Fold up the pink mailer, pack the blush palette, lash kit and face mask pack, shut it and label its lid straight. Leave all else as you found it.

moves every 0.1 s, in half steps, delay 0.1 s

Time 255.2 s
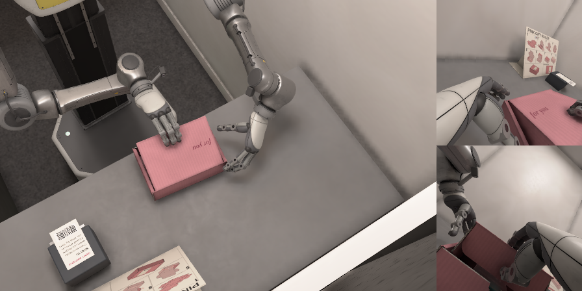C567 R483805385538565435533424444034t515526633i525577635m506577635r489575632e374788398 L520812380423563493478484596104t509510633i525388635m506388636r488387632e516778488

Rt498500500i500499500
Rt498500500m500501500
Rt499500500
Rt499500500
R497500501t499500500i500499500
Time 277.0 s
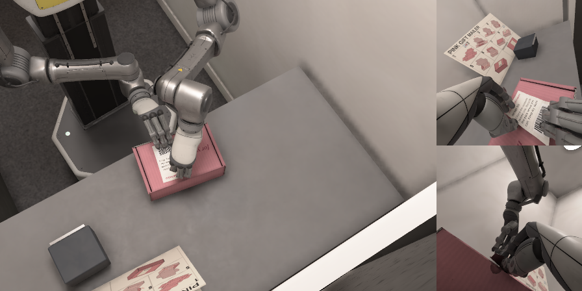C567 R478809382539542418519409462000t517543634i524556635m507554635r489549631e365793431 L490805367503599510522489597022t515468634i525431636m506431635r489430632e513775468

R496498500500492500500t495511496
R496498500500490500500t495511496
R497498501t495511496
R498498499501498498500t495511496
Rt495511496
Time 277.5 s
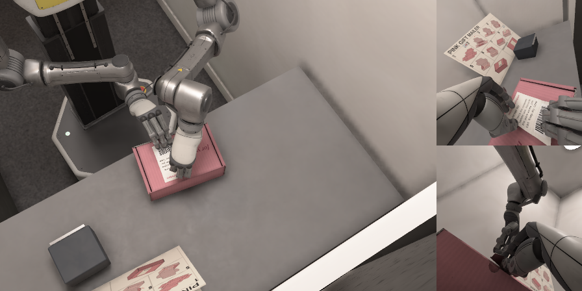C567 R478809382544542421521409464000t517543634i524556635m507554635r489549630e361793429 L490805367503599510522489597022t515468634i525431636m506431635r489430632e513775468

R499500502t495511496r500497498
Rt495511496
R499498502t495511496 L497504501
R500498500t495511496r500498499 L497514501
Rt495511496 L498518504
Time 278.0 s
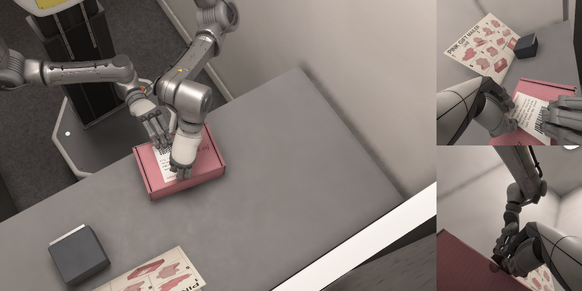C567 R478809382545542421521409463000t517543634i524556635m507554635r489549630e361793429 L490806366503599510522489597022t515468634i525431636m506431635r489430632e513775468

Rt495511496 L498516504
R497500501t495511496 L499518502
Rt495511496 L498520499
Rt497505498i500497499m500499499r500499499 L497516501
Rt500501500i500501501m500499500r500499500
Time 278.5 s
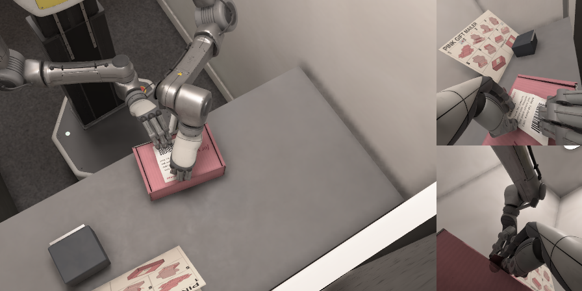C567 R478809382545542421521409463000t517542634i524555635m507554636r489549630e361793429 L490811366503599510522490597020t515468634i524433635m506431635r489430632e512776469

Rt500500499i500502501m500500499r500500499 Li501497501m500499501
Rt500499500i500502500m500501500r500501500
Ri500502500 Li501496501
Rt500499500i500503500m500502500r500502500
Rt499495500i500506500m500506500r500506500 Li501495501
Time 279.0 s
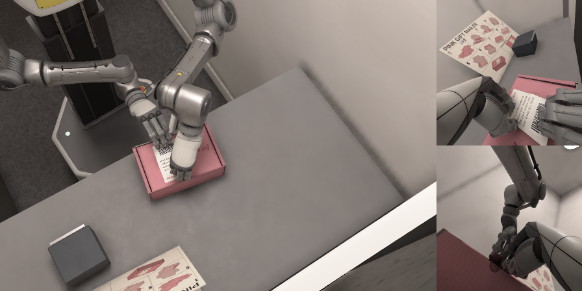C567 R478809382545542421521409463000t517540634i524558635m507555635r489550630e362793428 L490811366503600509522490597020t515469634i525433635m506431635r489430632e512776469

Rt499492500i500506500m500509500r500509500 Li501494501m500498501
Rt499492500i500505500m500508500r500509501
Rt499492500r500510501 Li501494502
Rt499492501r500507501 Li501493502
Rt498491501 L499508502m501497502
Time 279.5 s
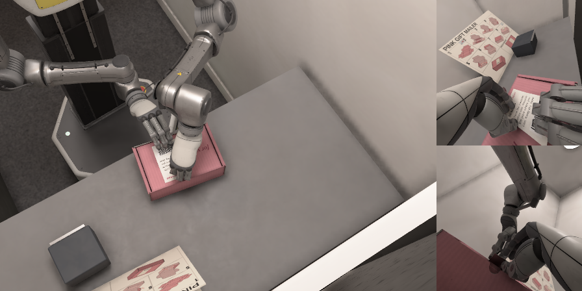C567 R478809382545542421521409463011t516537633i524564635m507565635r489563631e362793428 L490811367503600510522490597020t515468634i525433635m506431635r489430632e512776469

R497502503508500506500t498491502
R497502501521500513500t498491502 Li501492502
R498500499530500517500t498490502e490500520
R498498499532500518500 Li501491502
R498498499531498519500 Lm500496502
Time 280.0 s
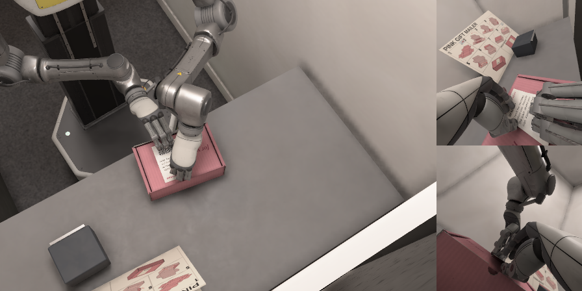C567 R478810382540559429529419449014t516534634i524564635m507565635r489566631e361793432 L490811367503600509522490597020t515468634i525432635m507431635r489430632e512776469

R498498499531498519500e504500495 Li500491503
R498498499534500518500t498491502e511500468 Li500490503
R500498500534500518500t498490502
R498498506524498514500 Lm500496502
R492500514 Li501489502
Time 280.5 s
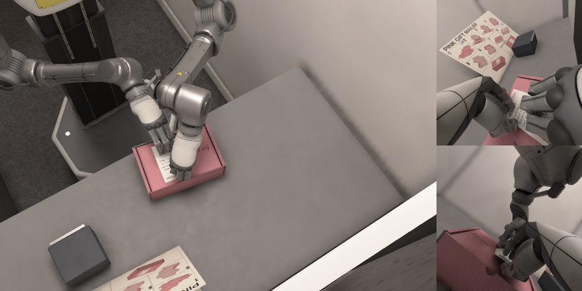C567 R478810382528582450541443429014t516534634i524564635m507565635r489566631e363793429 L489811367503600509522490597020t515468634i524433635m507431635r489430632e512776469

R485502520504500502500 Li501488502
R483502525 Lm500495502
R493504536502510501500 Li502488502
R508506549500524500500
R507526557499524502500t498489502
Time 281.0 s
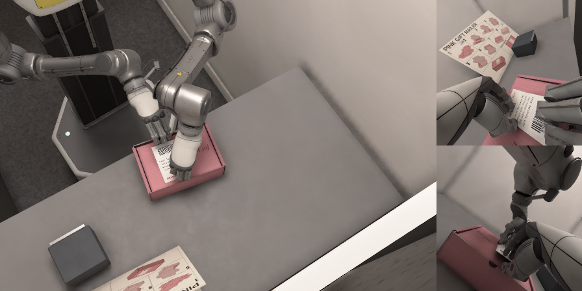C567 R476810389525584452538446425016t516532634i524565635m507565635r489566631e363793434 L489811366503600510522490597021t515468634i524432635m506431635r489430632e512776469

R495550554t500502500
R488556534500502500500t501508499
R494540504t502510499
R499520491 L496512505m500497502
R500506494 L495512513m500497502
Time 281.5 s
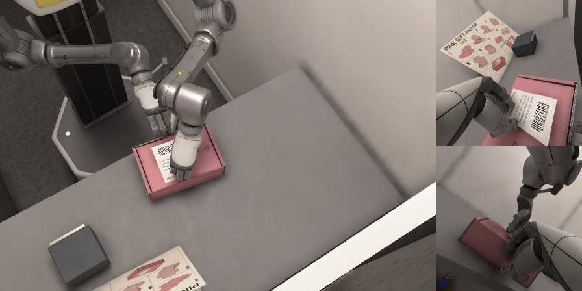C567 R475821397521584449532445423014t516534635i524565635m507565635r489566631e366792444 L490811367503600509522490597022t515468634i525430636m506430636r489430632e512776469

L491512522
Rm499502501 L485514531m500499501
Rm499503501 L483514536i502496501
Rm500503502 L482516538i502500500m500501499
Rm500504502 L481516540i501504500m500503499
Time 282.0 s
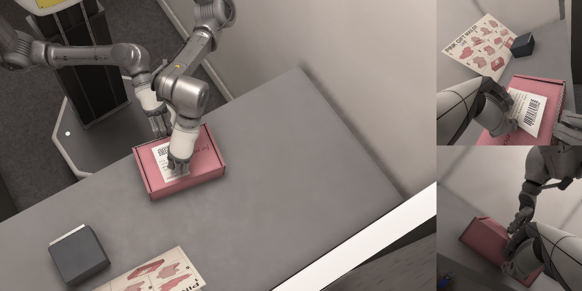C567 R475821397521584449532445423011t516536635i524565635m506563634r489566631e366792444 L488810372503600508521492597030t515468634i525418637m506427637r489430632e511778474

L480518544i501509499m500503499
Rm500505502 L482518542i500512499m500502499
Rm500505502 L483516541i500513498
Rm500506501 L484514539i500512498
Rm500506501 L485512537i500508498
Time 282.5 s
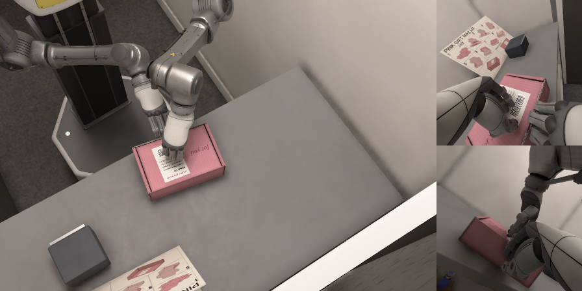C567 R475821397521584449532445423012t516536635i524565635m506563635r489566631e366792444 L483811382502600508521492597023t515469634i526429636m506430635r489430632e510781483

L488510528i499505499
hold
Rm501507502 L498494506i499500501
L498476504i500498501
R480488496t499497499i500504500m500508501r500504500 L516456502t499504500i500493501m500495501r500496500
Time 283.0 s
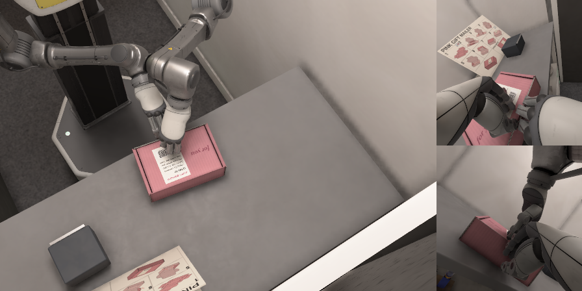C567 R475821397520584449532445423014t516536635i524565635m507568636r489566631e366792444 L482811386503599510522490597019t515468634i525435635m506431635r489430632e509781486

R448472495t499493499i500508500m500510500r500507500 L543442505t499507500i500489500m500493500r500493500
R429462488t498490500i500510501m500511500r500510500e435498490 L565444505t498510500i500487500m500490500r500490500
R428458476t498489500i500511500m500507499r500511500 L577456502t498510500i500488500m500490500r500490500
R432458465t498489500i500511500m500505499r500511500 L585468499t498511500i500488500m500489500r500489500
R435460460t498490500i500511500m500506499r500510500 L588476498t498511500i500489500m500489500r500489500
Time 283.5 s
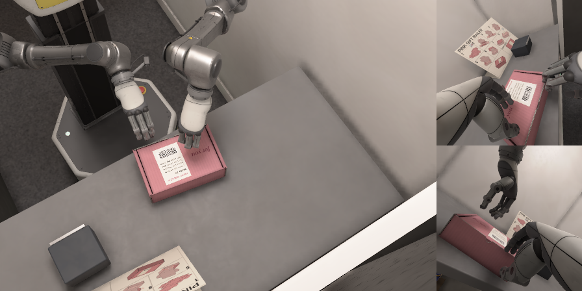C567 R461813393521584450532445423037t514525634i524577635m507581636r489578631e354791442 L497798387503599510522490597045t514480634i525419635m506419636r488418632e519775486

R435460460t499493500 L565482499t498511499i500489500m500489500r500489500
R435460460t500501500i500499500m500499500r500499500 L526492500t499505499i500496500m500494500r500495500
R451472471t500499500i501500500m500499500r500501500 L502496501t500498500i500502500m500502500r500502500
R478486486t499496500i500503500m500503500r500504500 Lt500499500i500501500m500501500r500501500
Rt499491500i500508500m500508500r500509500 Lt499504500i500496500m500497500r500496500
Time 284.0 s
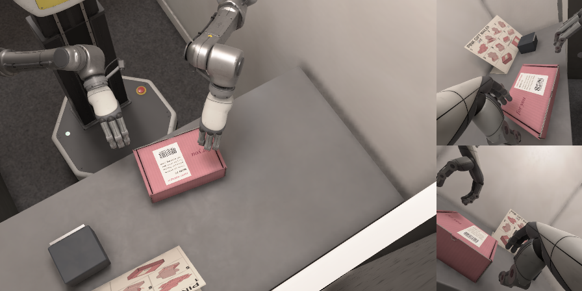C567 R446804383521584450532446423049t513518634i525584636m507584635r489584631e338789435 L509795386503599510522489597063t512488634i525410635m506409636r488409632e526770487

Rt498490500i500510500m500511500r500510500 Lt499509500i500491500m500492500r500491500
Rt498489500i500511500m500511500r500511500 L499500502t498511500i500489500m500490500r500490500
R497500501t498489500i500511500m500511500r500511500 Lt498511500i500489500m500489500r500490499
Rt498489500i500511500m500511500r500511500 Lt498511500i500489500m500489500r500489499
Rt498489500i500510500m500511500r500510500 Lt498510499m500489500r500489500
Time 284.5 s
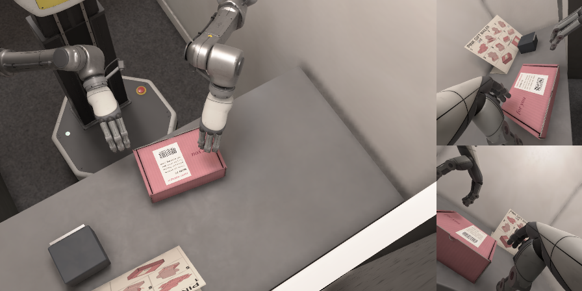C567 R446804383520584449532445423081t511502634i525600636m507600635r489601631e338789435 L509795386503599510522489597089t510502634i525396636m506397636r488396631e526770487

Rt498490499i500511499m500511500r500510500 Li500495500
Rr500507500 Li500497499
hold
hold
Li500499500
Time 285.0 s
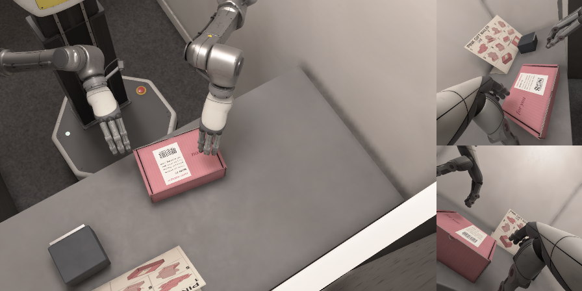C567 R446804383520584449532445423103t509490633i525613635m507613635r489613631e338789435 L509795386503599510522489597104t509510633i525388635m506388636r488387632e526770487

hold
hold
hold
hold
hold
hold
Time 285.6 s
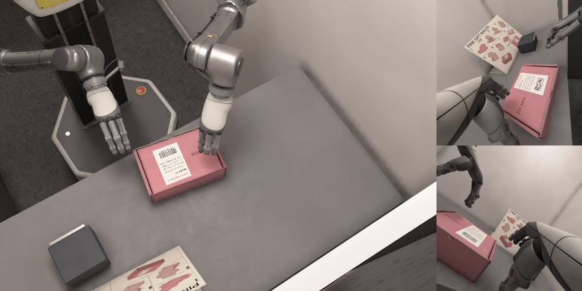C567 R446804383521584449532445423103t509490633i525613635m507613635r489613631e338789435 L509795386503599510522489597104t509510633i525387635m506388636r488387632e526770487

hold
hold
hold
hold
hold
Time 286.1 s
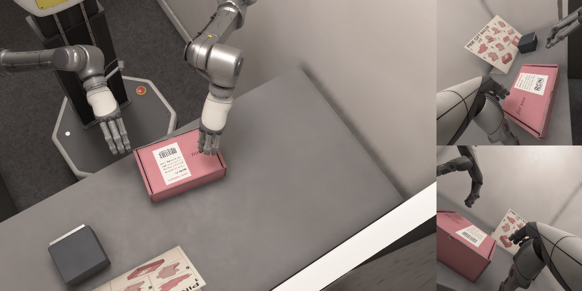C567 R446804383521584449532445423103t509490633i525613635m507613635r489613631e338789435 L509795386503599510522489597104t509510633i525387635m506388636r488387632e526770487

done
